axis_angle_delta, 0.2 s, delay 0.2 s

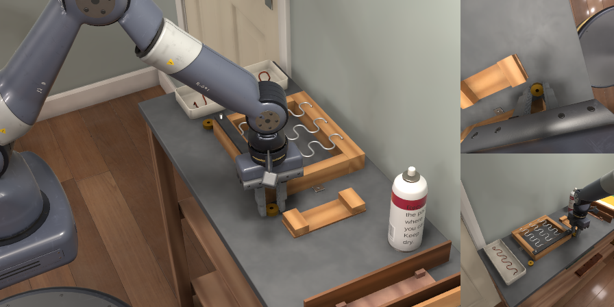R 504 -199 19, 0 0 -100, -99 17 0, 25. Camera 44 -1121 985, 30 72 -63, 90 -44 -7

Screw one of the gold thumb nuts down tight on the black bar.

position: 0.0 0.1 1.3; rotation: -0.16 -0.81 0.56 0.1; gripper: 1.3
